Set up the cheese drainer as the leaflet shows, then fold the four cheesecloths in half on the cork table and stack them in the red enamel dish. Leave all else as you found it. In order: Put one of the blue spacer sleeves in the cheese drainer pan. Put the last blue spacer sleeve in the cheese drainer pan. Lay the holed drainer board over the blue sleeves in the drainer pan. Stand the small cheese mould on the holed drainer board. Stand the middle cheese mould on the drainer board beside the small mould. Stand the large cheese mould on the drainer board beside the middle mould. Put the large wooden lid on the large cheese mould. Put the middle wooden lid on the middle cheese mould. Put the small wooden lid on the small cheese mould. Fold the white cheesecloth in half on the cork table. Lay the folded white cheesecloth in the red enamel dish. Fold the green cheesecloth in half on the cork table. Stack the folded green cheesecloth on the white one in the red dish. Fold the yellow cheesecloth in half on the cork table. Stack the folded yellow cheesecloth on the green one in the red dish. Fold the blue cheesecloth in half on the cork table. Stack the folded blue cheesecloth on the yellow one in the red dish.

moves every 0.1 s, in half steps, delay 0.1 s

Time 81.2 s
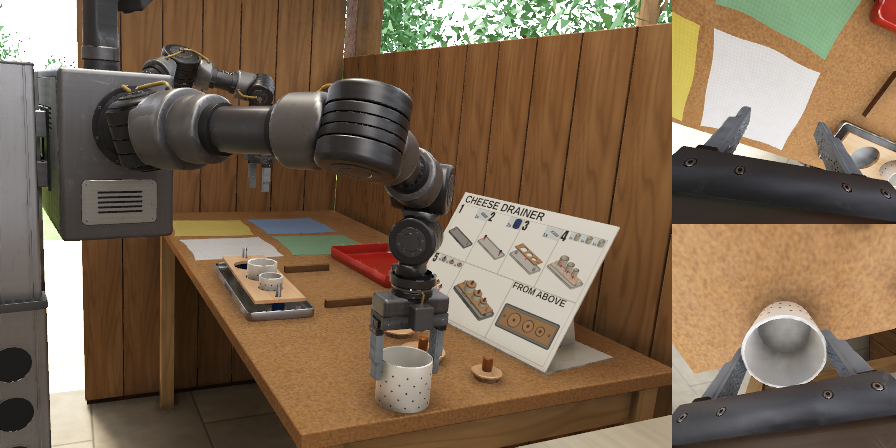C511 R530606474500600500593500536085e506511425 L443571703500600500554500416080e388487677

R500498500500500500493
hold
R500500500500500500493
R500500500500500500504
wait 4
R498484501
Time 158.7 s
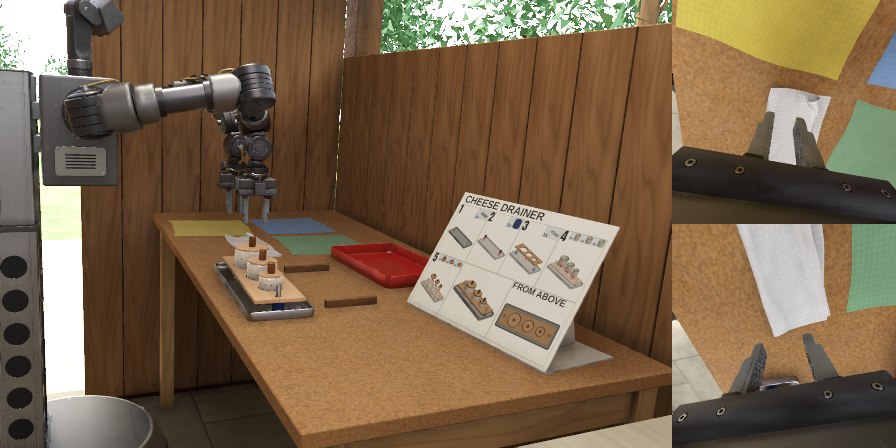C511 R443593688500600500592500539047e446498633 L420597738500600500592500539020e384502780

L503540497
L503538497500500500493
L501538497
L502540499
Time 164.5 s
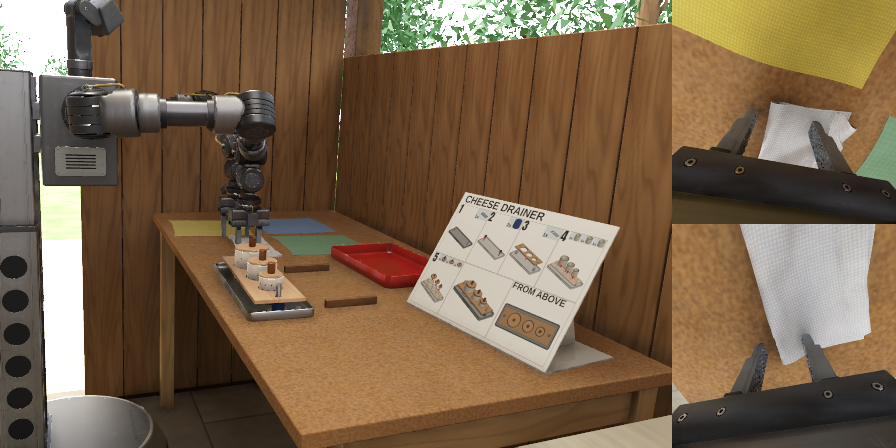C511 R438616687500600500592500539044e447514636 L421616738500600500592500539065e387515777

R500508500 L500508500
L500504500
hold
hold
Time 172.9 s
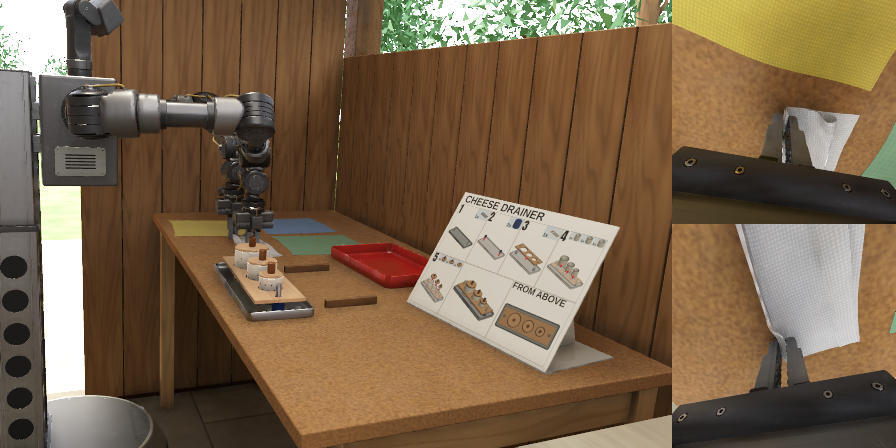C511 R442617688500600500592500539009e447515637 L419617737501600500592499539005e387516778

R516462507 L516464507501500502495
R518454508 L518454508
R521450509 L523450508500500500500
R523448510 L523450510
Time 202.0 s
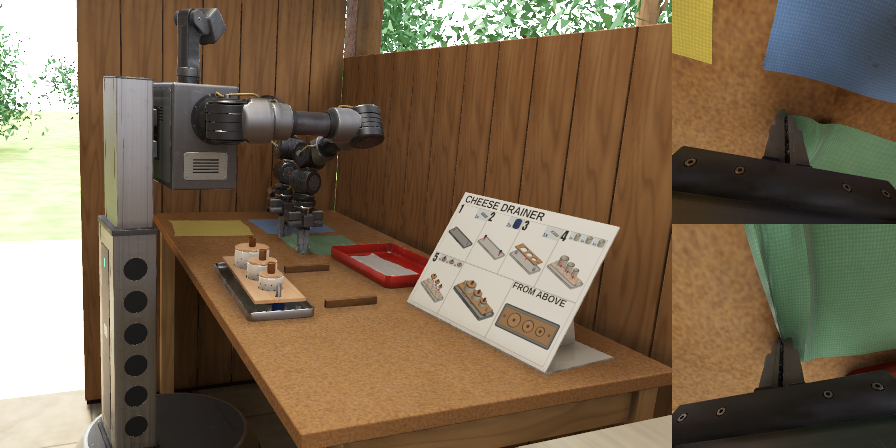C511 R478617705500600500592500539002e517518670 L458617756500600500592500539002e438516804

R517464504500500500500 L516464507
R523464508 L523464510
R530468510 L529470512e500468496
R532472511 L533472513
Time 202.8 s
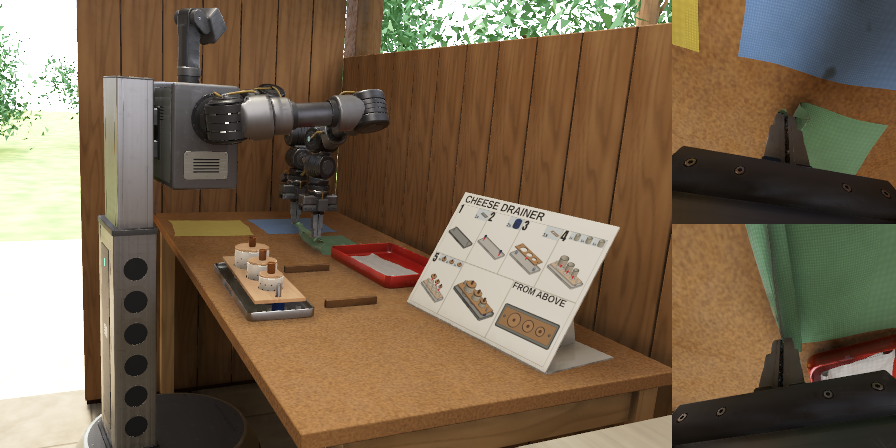C511 R488605709500600500592500539002e519508665 L469605760500600500592500539002e438505803

R535474512 L536474514
R535474512 L533474513
R532478509 L528478511
R527482509 L525482509
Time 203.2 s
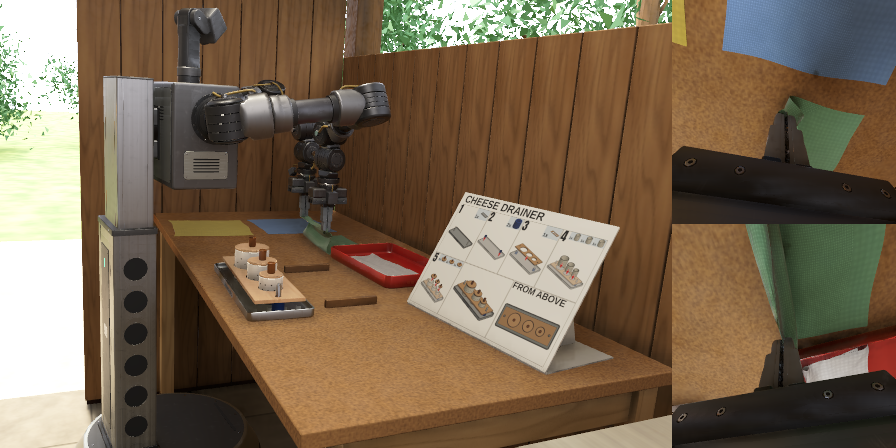C511 R495600711500600500592500539002e519503662 L476599763499600500592501539002e438502801

R519486505 L518486508
R513490506 L513490506
R507494502 L506496504
hold
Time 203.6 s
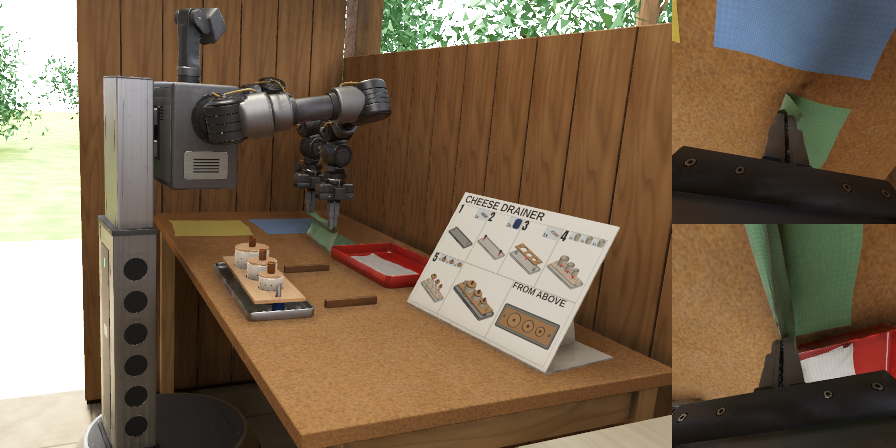C511 R500597713500600500592500539002e519501661 L480596764500600500592500539002e439500800

hold
R500500500
hold
R502502499 L503500501
R507504502 L508504503
R516508502 L516506507
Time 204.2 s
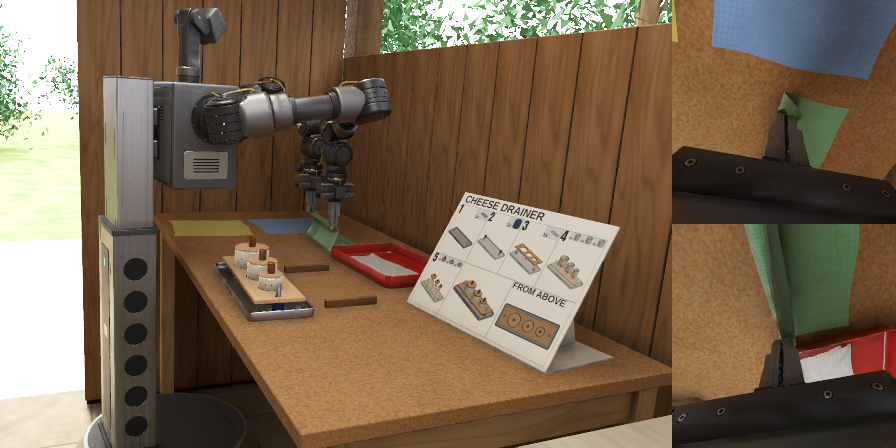C511 R500596713500600500592500539002e519501661 L481596764500600500592500539002e439500800

R522510506 L523510508
R529512508e498502505 L530512510
R532516509 L532516511
R533520508 L535518512
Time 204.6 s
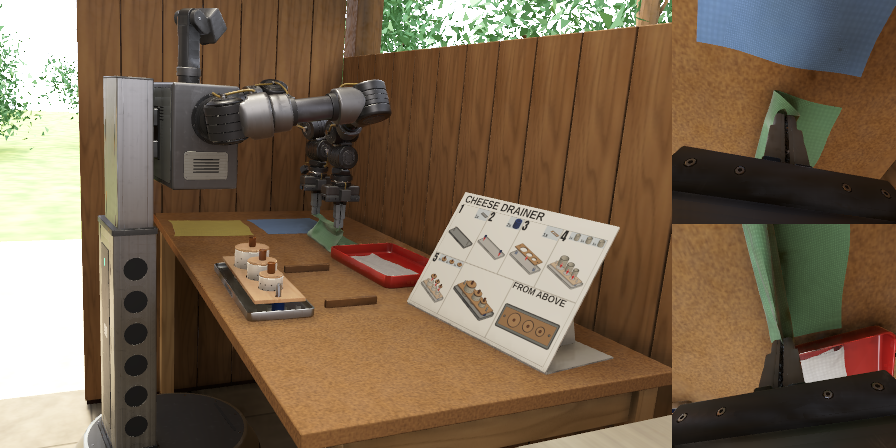C511 R504598714500600500592500539002e519502662 L485598766500600500592501539002e440502798

R531522507 L533522513
R528526506 L532526509
R526528507 L530528510
R526528507 L528528511e514516482
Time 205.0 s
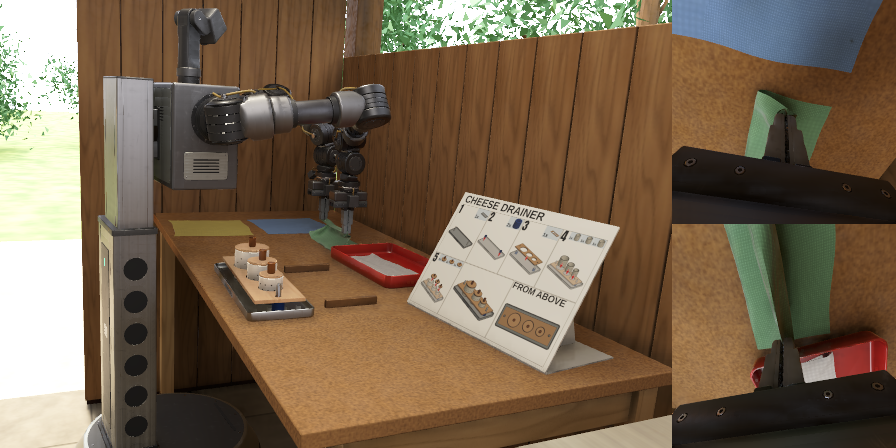C511 R511603716500600500592500539002e519505663 L492603768499600500592501539002e444506795

R526530507 L527530509
R524528506 L524528508
R519524503 L520524507
R514520503 L516520507
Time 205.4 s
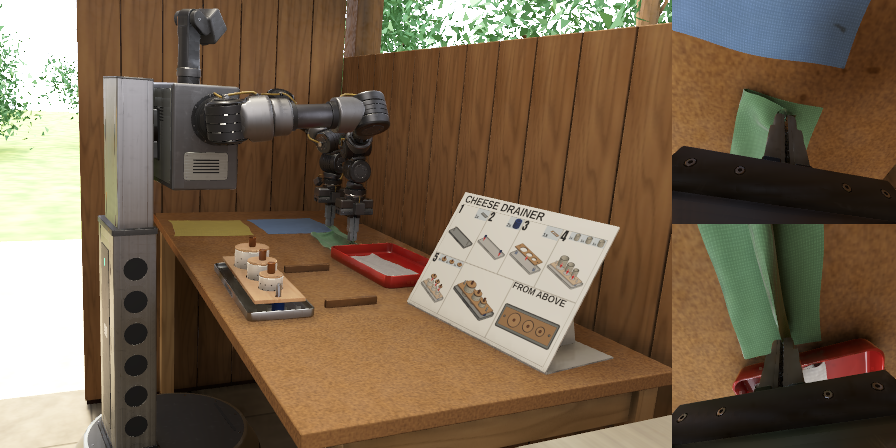C511 R516609718500600500592500539002e519510664 L498609770499600500592501539002e447510790

R511516502 L512514504
R507508502 L508508503
R504504500
hold
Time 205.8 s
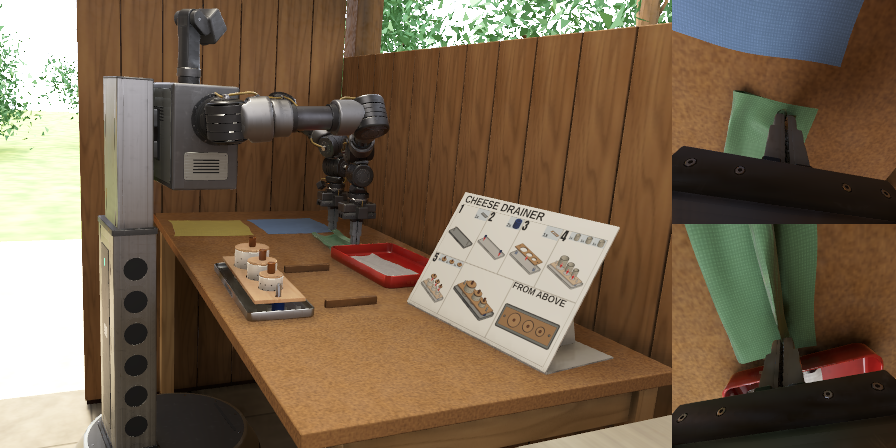C511 R518612719500600500592500539002e519512665 L500612770499600500592501539002e448513788

hold
hold
R499498498500500500512 L501500502500500500512
hold
hold
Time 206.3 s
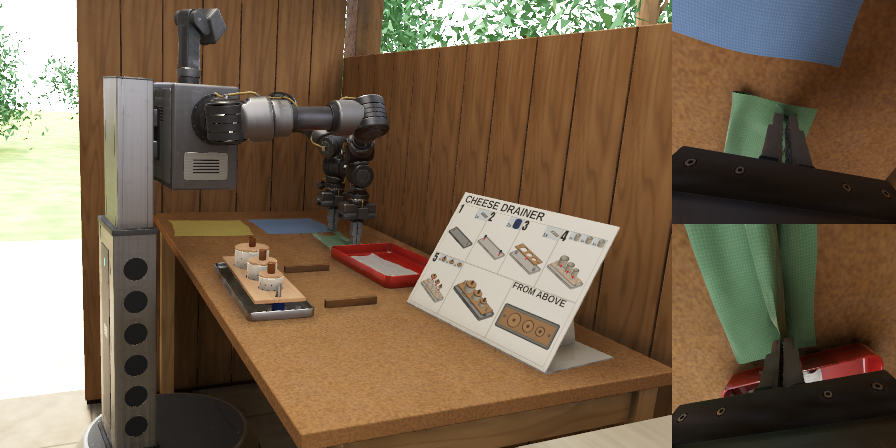C511 R518612718500600500592500539008e519512665 L500612771500600500592500539013e448513788

L499500498
R498500501500500500516 L499498498500500500516
R500498500
R500492500500500500516 L499492498500500500516
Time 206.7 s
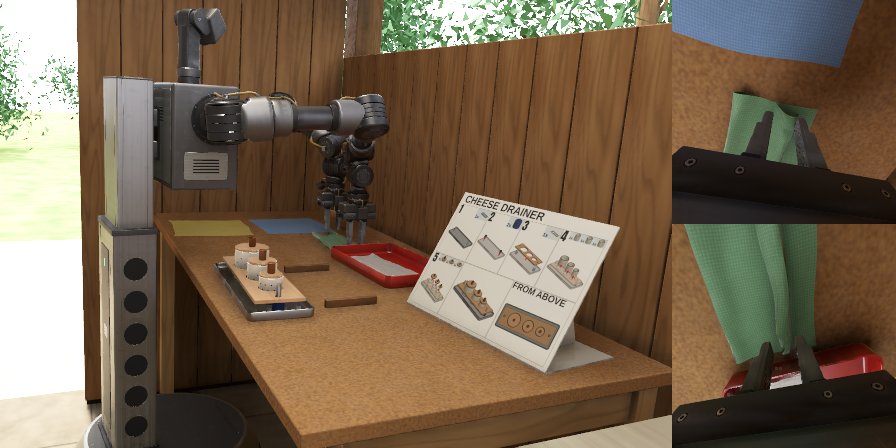C511 R518612718500600500592500539029e519512665 L500612771500600500592500539028e448513788

R498486501 L497486499
R496476500 L497476499
R495466498 L495464498
R490456495 L490454495
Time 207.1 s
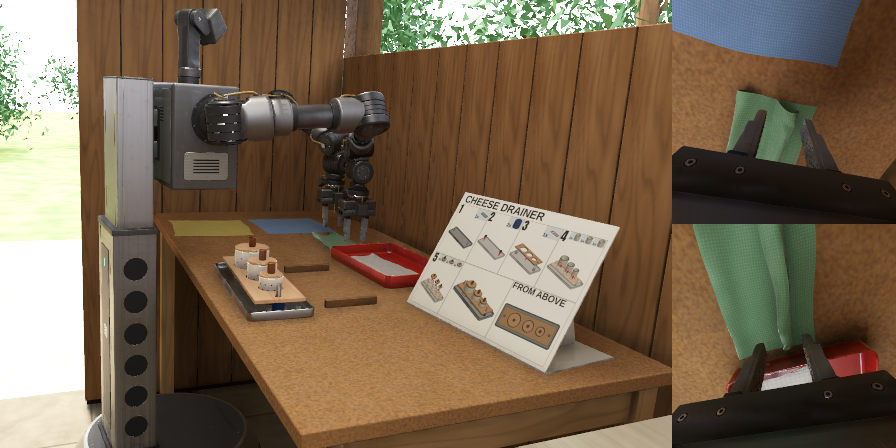C511 R518608718500600500592500539045e519510665 L499608770500600500592500539044e448511789

R484448491 L482450492
R477450490500500500503 L477450490500500500503
R472454489 L472454489
R469464486 L470464488
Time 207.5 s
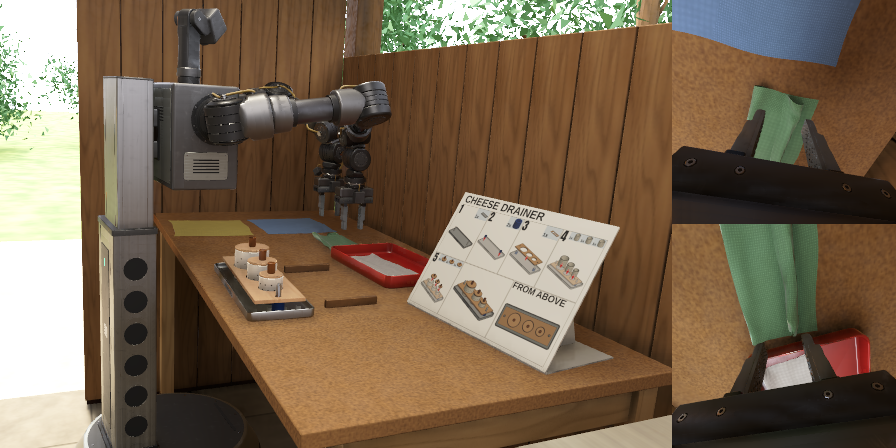C511 R514598717500600501592500539048e519503662 L496598769500600500592500539047e445504792

R469472486 L469474486e484472515
R471482488498500501500 L471482488
R479490491 L479488491
R487496494 L488494496
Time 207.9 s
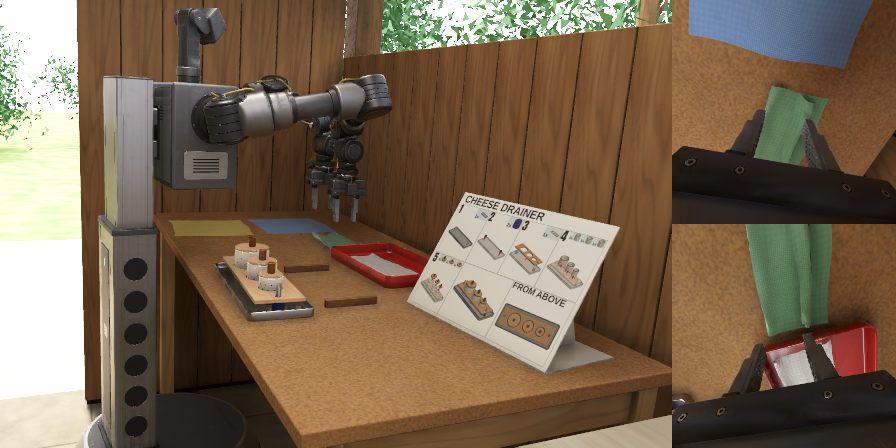C511 R508593714500600500592500539048e519499660 L490593766500600500592500539047e442498795

L495498498
hold
hold
hold
hold
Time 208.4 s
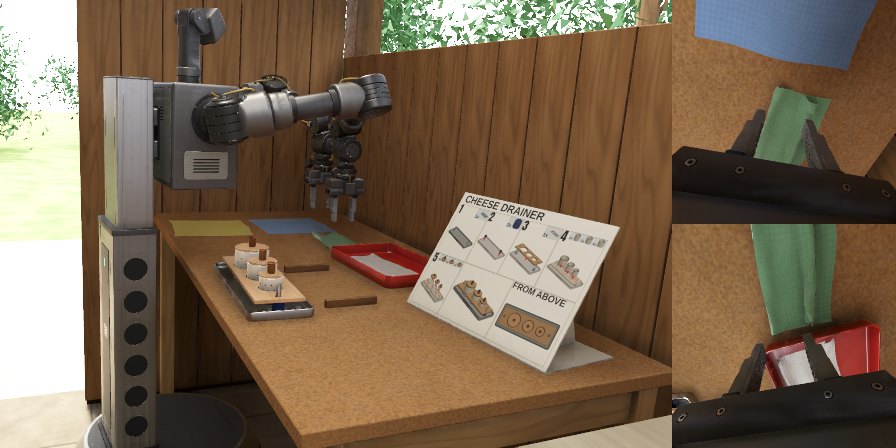C511 R507593714500600500592500539048e519498660 L489593766500600500592500539047e441498796

hold
R503508501500500500493 L502508499500500500493
R505518502500500500481 L504518500500500500481
R510530505 L507530502
R513538506500500500483 L510538503500500500471
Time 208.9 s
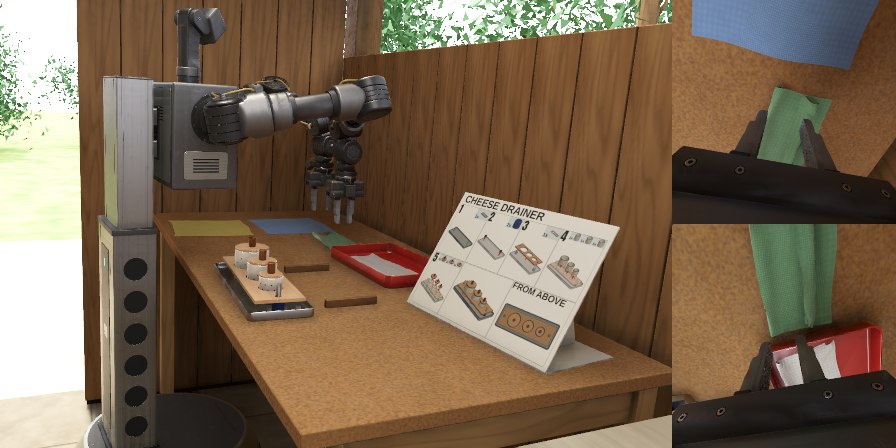C511 R508595714500600500592500539028e519500660 L489595766500600500592500539034e442499795

R515546505 L510548503
R516550507500500500486 L511552502500500500486
R516552507 L511554500
R513552506 L511550500
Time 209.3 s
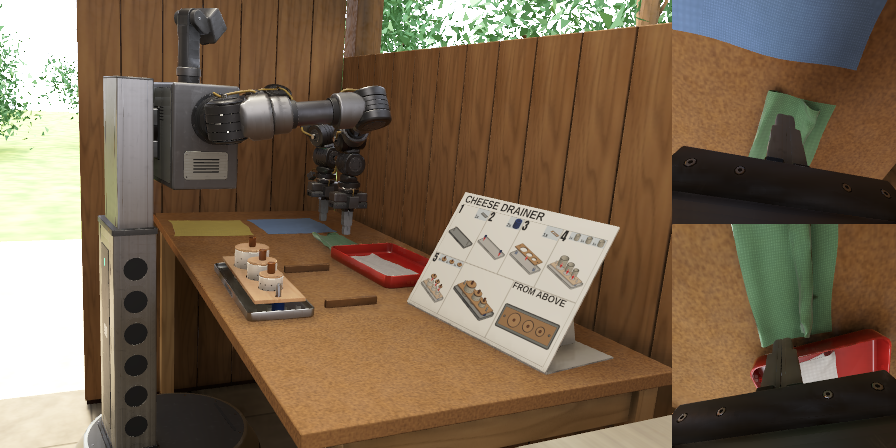C511 R511605715499600500592501539000e520506662 L491605766499600500592501539000e444506794

R508546503 L505546502
R503538501 L503538501
R500528500 L500528500
R500522500 L499522498
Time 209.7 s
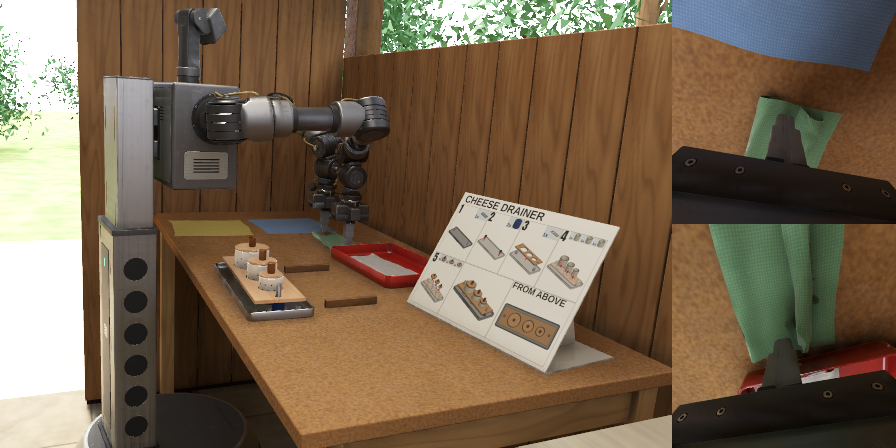C511 R512614716499600500592501539000e520513664 L493614766499600500592501539000e446513792

R500516500 L500516500
R500512500 L500512500
R500510500 L500510500
R500508500 L499508498
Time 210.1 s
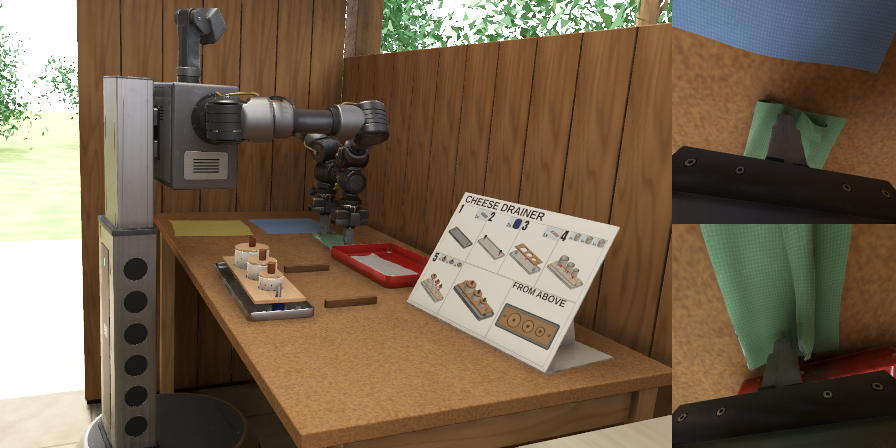C511 R512617716500600500592500539000e520516664 L493617766499600500592501539000e446516792

hold
R500502500502500499513 L500502500499500498512
R505502502 L505502502
R510502505500500500523 L510502505500500500521e505496491
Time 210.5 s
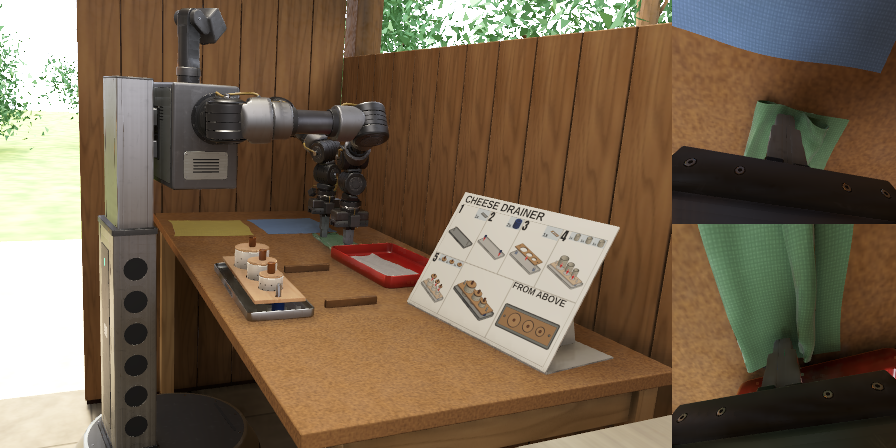C511 R512618716500600500592500539000e520517664 L493618766500600500592500539006e446517792

R513502506e497496508 L513502506
R515502505500500500532e498494505 L511502506500500500509
R513502506 L510502505
R511502506500500500540 L510502505500500500509
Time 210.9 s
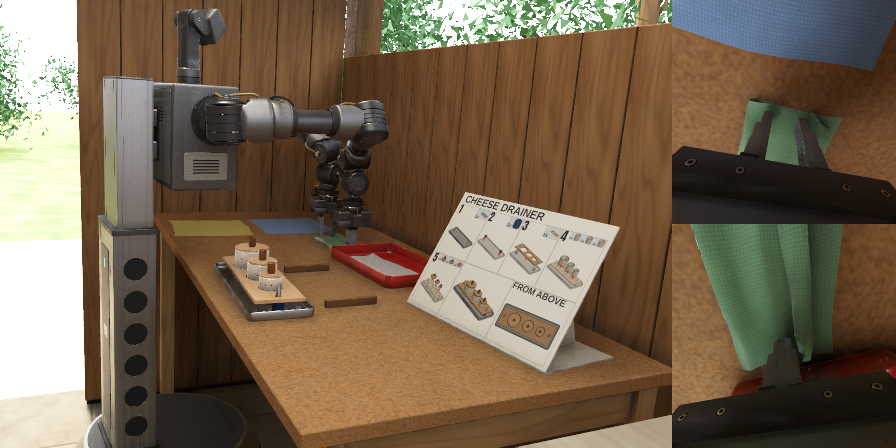C511 R515618717500600500592500539000e519516665 L495618767500600500592500539030e447516790

R511502506500500500540 L513502506
R510502505500500500535 L510502505500500500509
R510502505 L510502505
R512502504500500500515 L510502505500500500509
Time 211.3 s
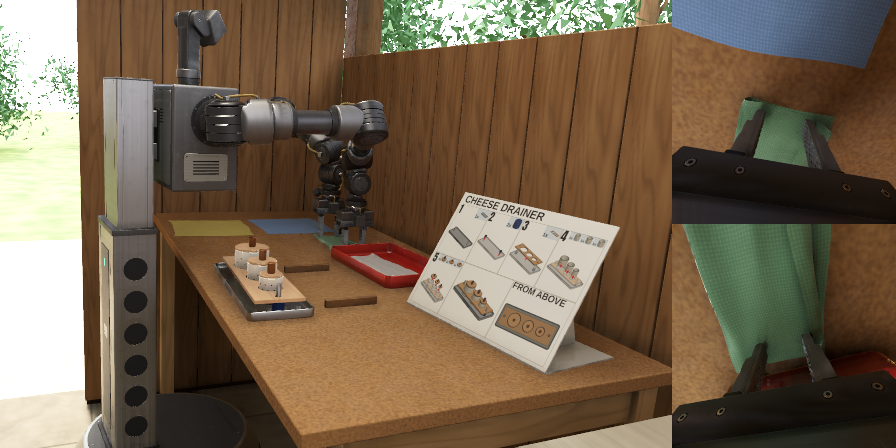C511 R517618718500600500592500539051e519516666 L497618768500600500592500539047e448517789

R512502504 L510502505
R512502504500500500510 L510502505500500500509
R512502504 L510502505
R510502505500500500509 L511502506500500500509
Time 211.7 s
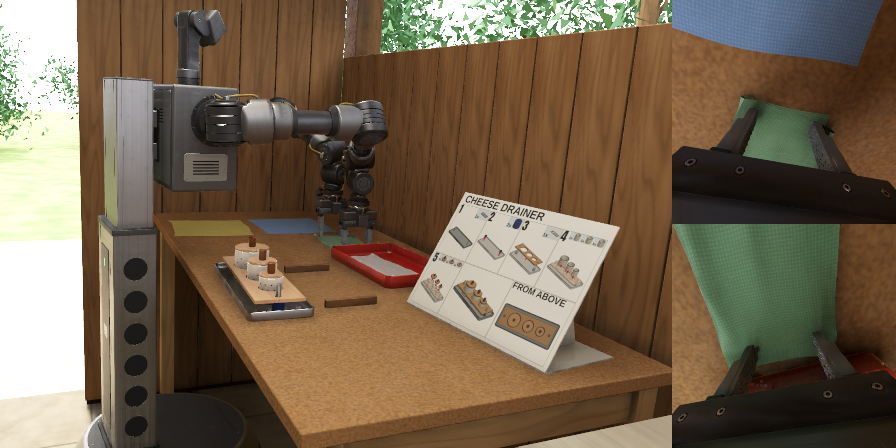C511 R519618719500600500592500539070e519516667 L499618769500600500592500539065e449517788

R510502505 L510502505
R510502505500500500510 L510502505500500500509
R513502506 L510502505
R510502505 L509502505
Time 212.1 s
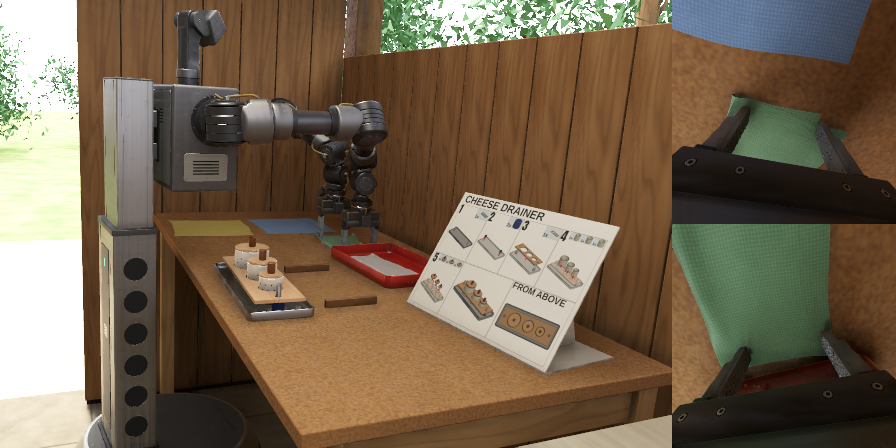C511 R521618720499600500592501539089e518516667 L501618770500600500592500539082e449518787

R508502503
L503500501
R501496502 L502494499
R500486500 L502486499
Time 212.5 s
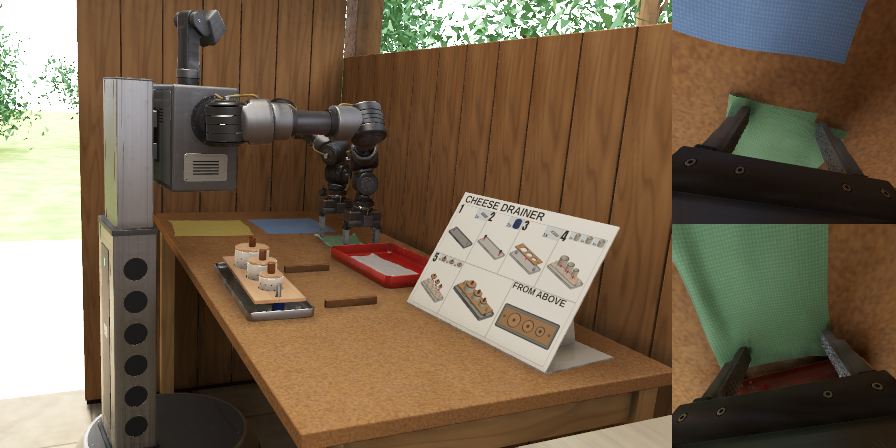C511 R522618720499600500592501539089e518517668 L502618770500600500592500539082e450518786

R497474499 L498474501
R492464497500500500490 L493464498500500500490
R485456495 L484456493
R479454491500500500474 L479454489500500500478e489458515
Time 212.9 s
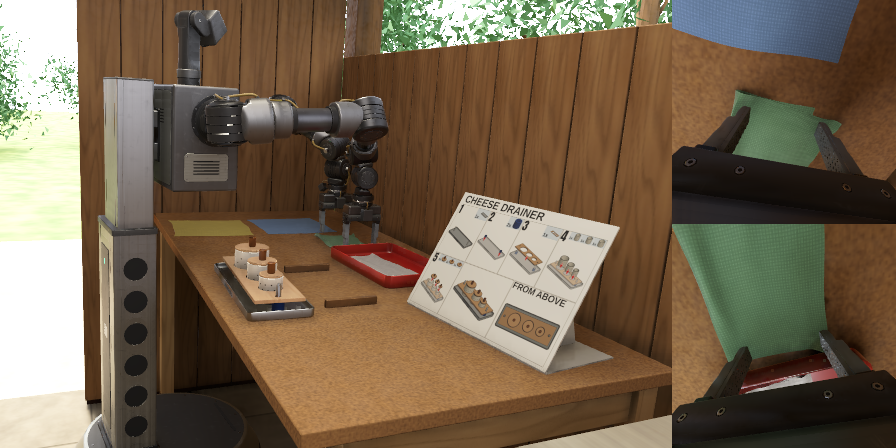C511 R521612720500600500592500539080e519513667 L501612770500600500592500539074e449515787

R473454487 L471456488
R466460485500500500482 L467460487500500500486
R464470486 L464470486
R469478486 L469476486
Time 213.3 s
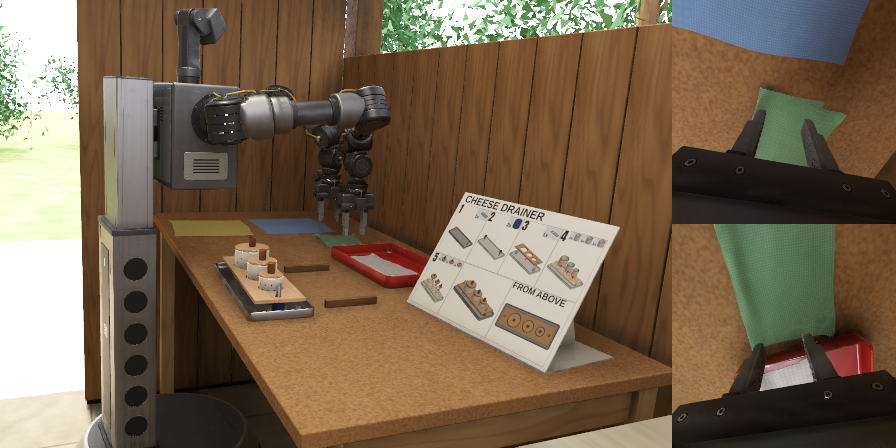C511 R515603717500600500592500539047e519506664 L495603767500600500592500539046e446507791

R477486490 L477486490
R484492493 L484492493
R490496497
hold
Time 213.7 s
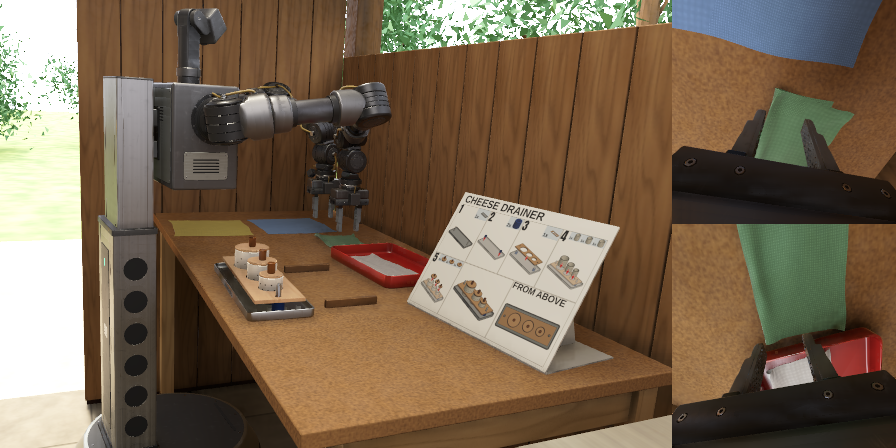C511 R511601716500600500592500539047e520504662 L491601766500600500592500539046e444504794

L498500501
hold
hold
R497506497500500500503 L497504499500500500504
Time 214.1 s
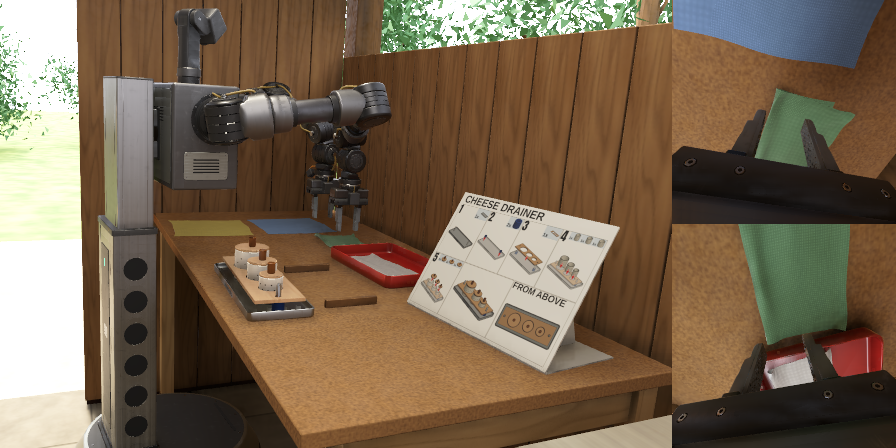C511 R511601716500600500592500539047e520504662 L491601766500600500592500539046e443504795

R491512495500502500508 L497512497500502500510
R486518491500504500500 L492520497500504500500
R483522489500506500506 L490524495500506500507
R479526489500506500500 L490528495500506500500
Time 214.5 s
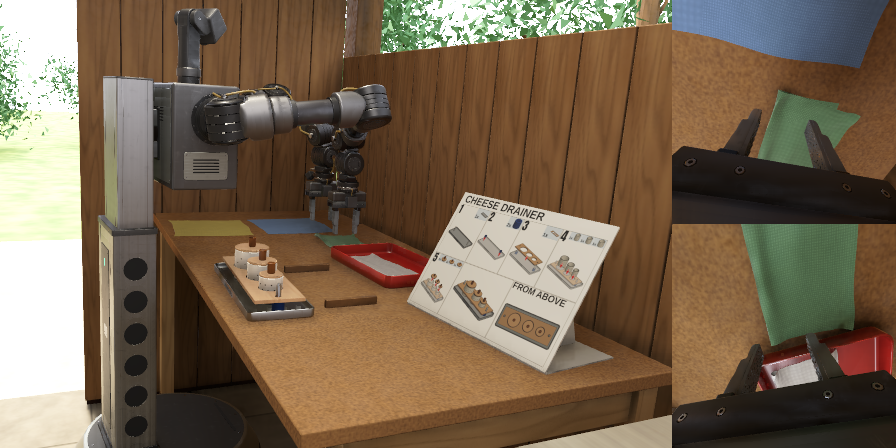C511 R509603714500600500593500537060e520505661 L490604765500600500593500537062e444506795

R478528487500506500504 L489532494500506500503
R480532488500506500500 L490534495500506500500
R486534492 L492534497
R490534495500502500500 L497530499500502500500
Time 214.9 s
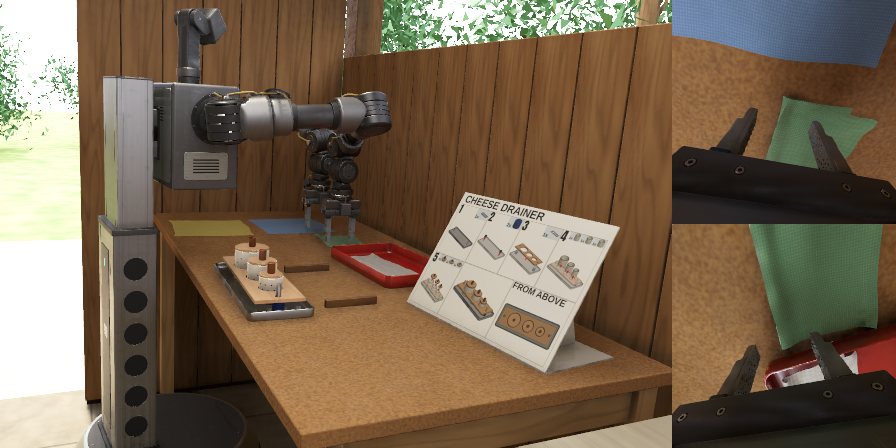C511 R505609712500600500594500533065e521510661 L487610764500600500594500533065e444510795

R495530498 L500526500
R500522500 L500520500
R500516500 L497516499
R500512500 L500512500
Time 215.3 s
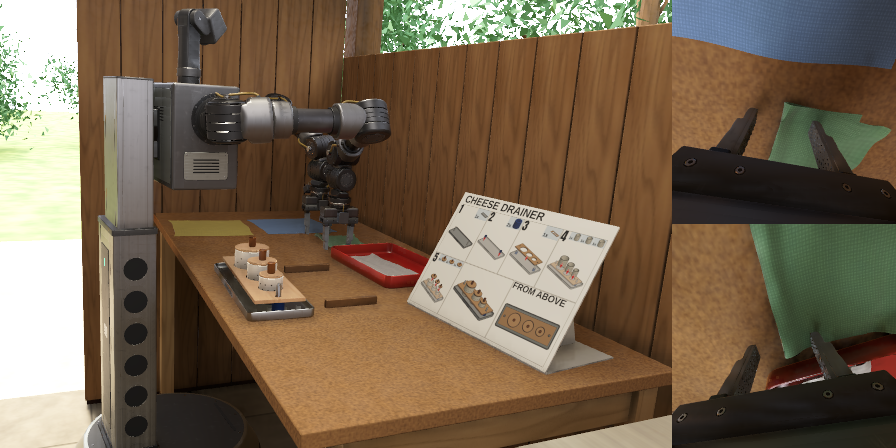C511 R504615712500600500594500533065e521515662 L487615764500600500594500533065e444514795

R500512500 L500510500
R500510500 L500508500
R500508500 L500508500e503498497
hold
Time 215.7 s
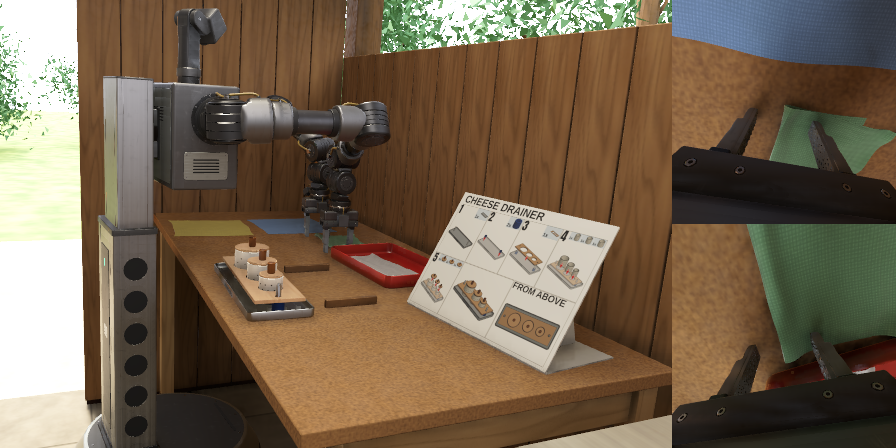C511 R504617712500600500594500533065e520516662 L487617764500600500594500533065e445516795

R498502501 L500504500
hold
R500502500
R500502500500500500494 L500502500500500500494
hold
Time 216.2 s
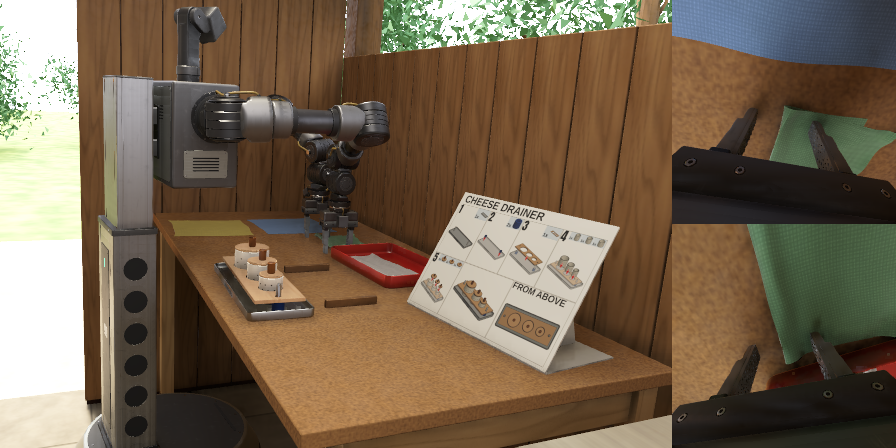C511 R504618712500600500594500533065e520517663 L487618764500600500594500533065e445515794

L497502499
hold
hold
hold
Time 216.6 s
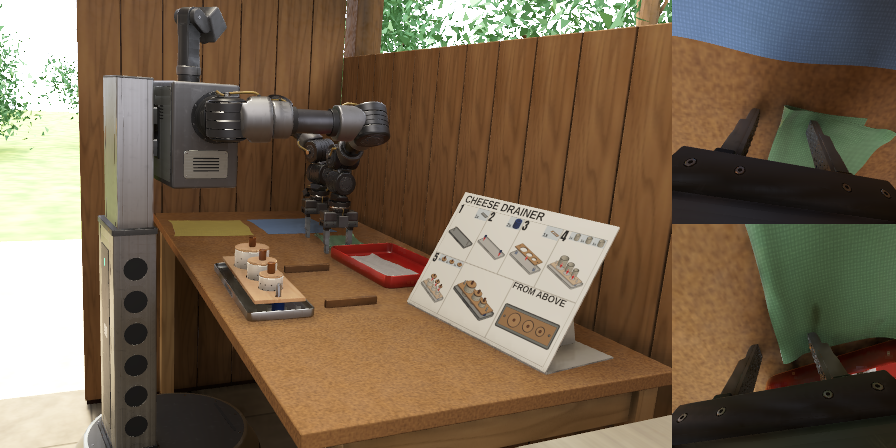C511 R504618712501600500594499533059e520517663 L487618764501600500594499533059e445515794

R500502500501500502494 L497502499499500503494
hold
R497502499
hold
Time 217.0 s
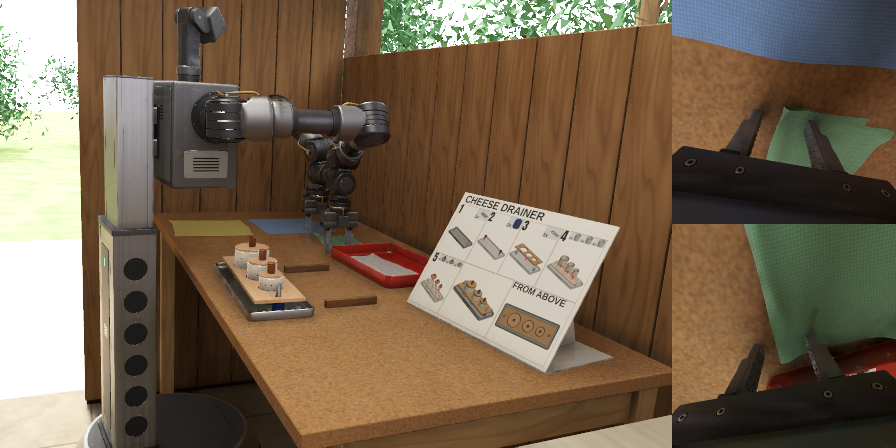C511 R504618712500600501594500533053e521517662 L487618764500600500594500533053e445515794

R497502499498500501493 L497502499500500500493
hold
hold
hold
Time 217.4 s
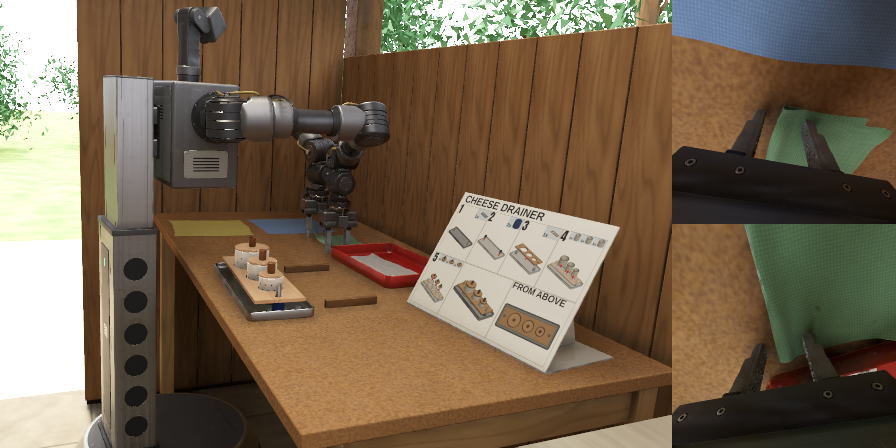C511 R504618712500600500594500533046e520517663 L487618764501600500594499533047e445515794

R500502500501500502494 L497502499499500503494
hold
R497502499
L497502499
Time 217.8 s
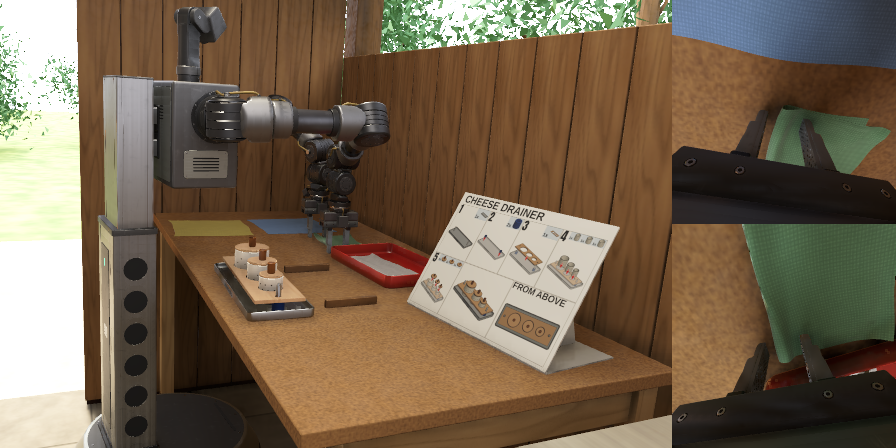C511 R504618712500600500594500533040e520517662 L487618764500600500594500533041e445515794

R497502499500500500494 L496502500500500500494
hold
hold
hold
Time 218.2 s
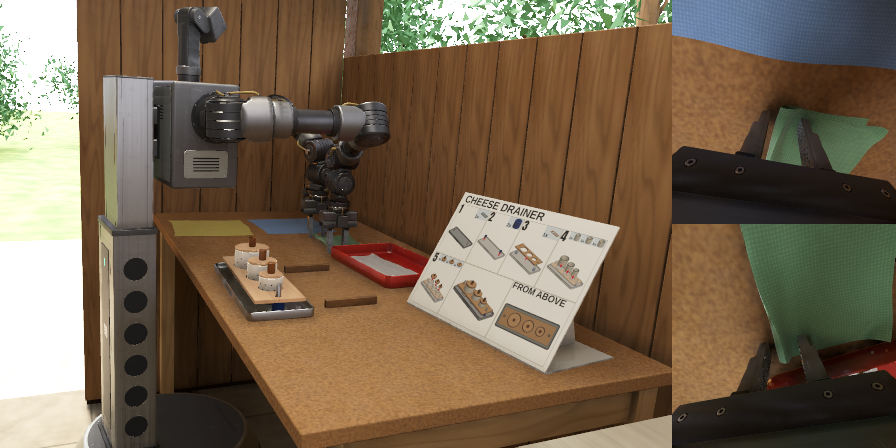C511 R504618712500600500594499533035e520517662 L487618764500600500594499533035e445515794

R500502500498500501494 L497502499501500502494
hold
hold
L498502501498500501500
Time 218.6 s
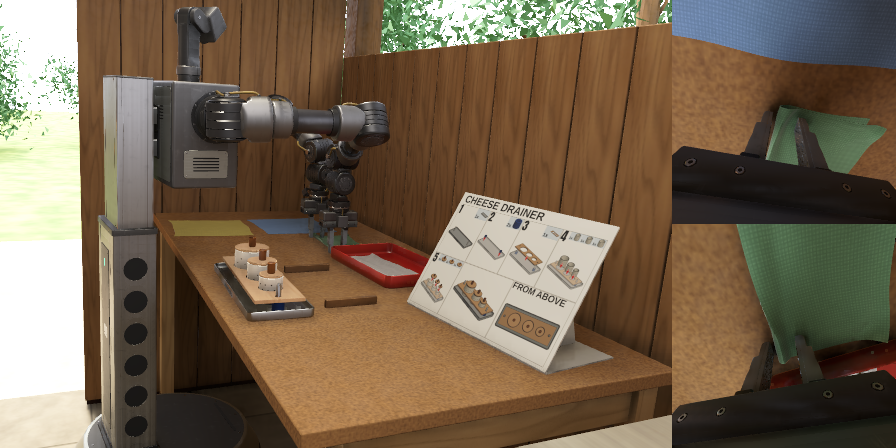C511 R504618712501600500594500533029e520517663 L487618764500600501594500533029e445515794

R497502499501500502494 L497502499498500501493
hold
R497502499500500500497
hold
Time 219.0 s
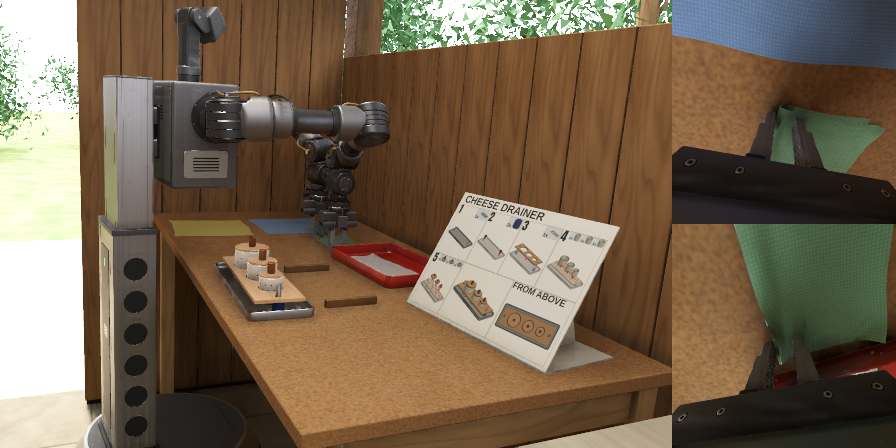C511 R504618712500600500594500533020e520517662 L486618764500600500594500533022e445515794

R500502500500500500496 L497502499500500500493
R500502500
hold
hold
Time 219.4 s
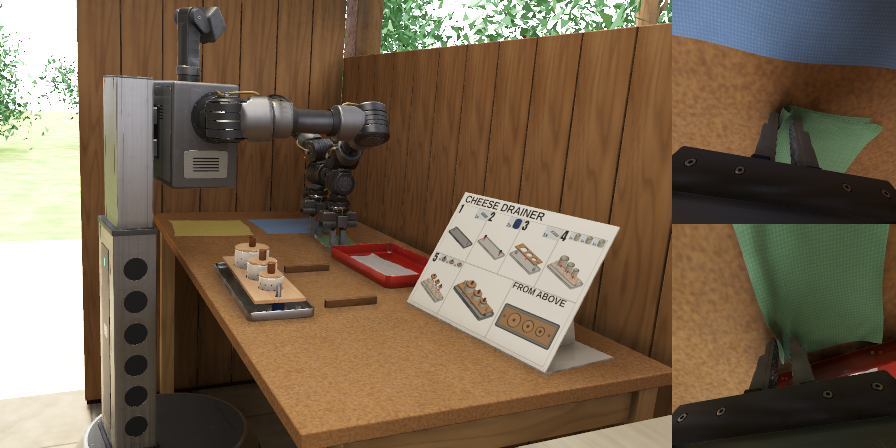C511 R504618712501600500594499533016e520517663 L486618763500600500594500533016e445515794

R497502499501500502494 L498502501498500501494
hold
R500502500 L498504501501500502500
hold
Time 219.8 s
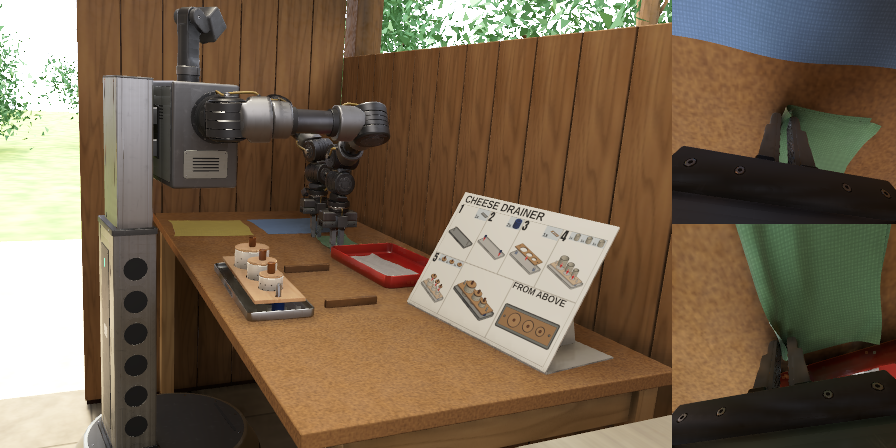C511 R503618712500600501594500533011e521517662 L486617763500600500595500533010e445515795

R500502500498502501496 L498504501500500500496
hold
R500502500500500500504
hold
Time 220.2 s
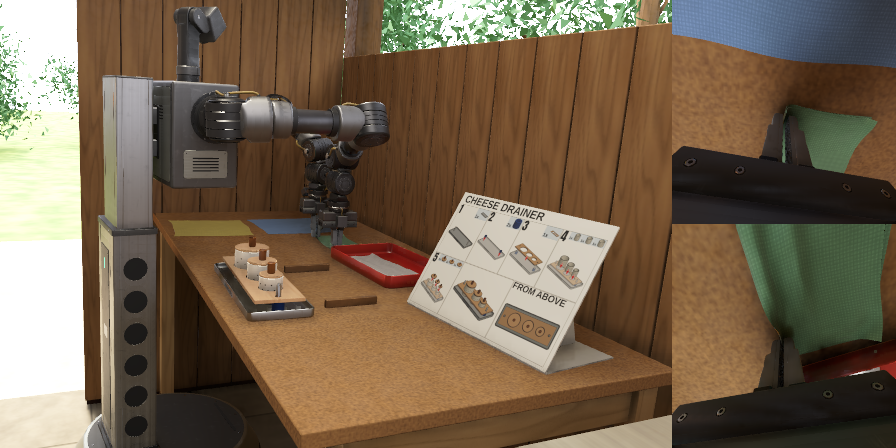C511 R503618711500600500595500532003e520517663 L486617763501600500595500533006e445515795

R500502500500500500495
L499506503501500502490
hold
hold
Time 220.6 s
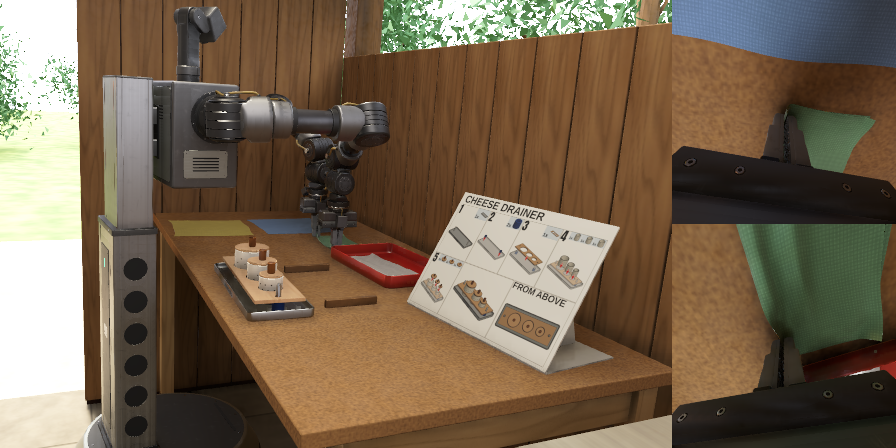C511 R503618711500600500595500533002e520517662 L486617763501600500595499533003e445515795

L496510501
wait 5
R503494503 L499502503
R508484503 L504492505
R513470506 L507478506
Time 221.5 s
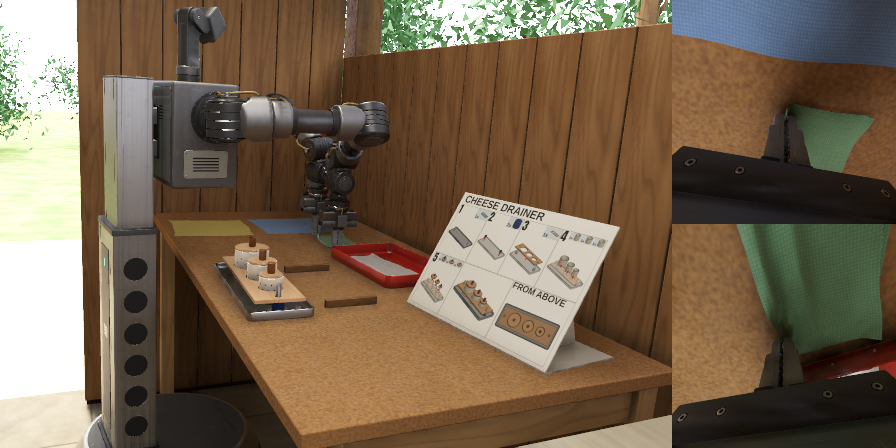C511 R504617712500600500595500533002e520517662 L486616763500600500595500532002e445514795

R514462508 L513464506
R516454507 L517452506
R517448506 L518448508
R518446508 L518448508
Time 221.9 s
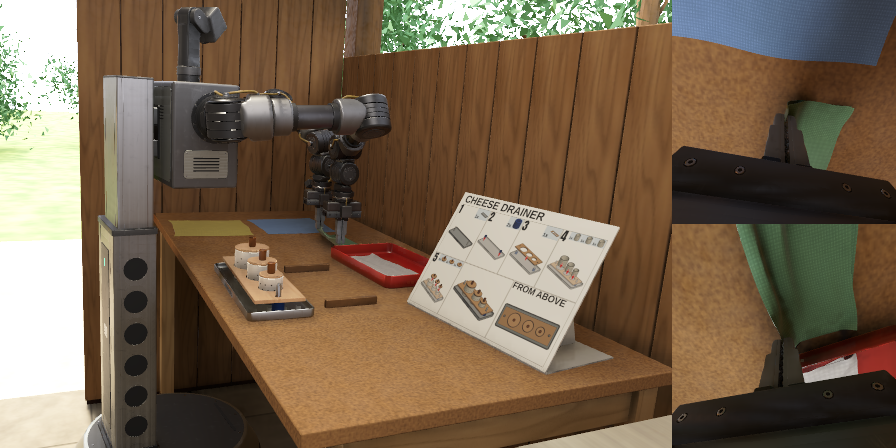C511 R507609713500600500595500533002e521511662 L489609765500600500595500533002e445510794

R520448507 L518448508
R518448508 L518446508
R518448508 L518448508
R518448508 L518448508e497462488
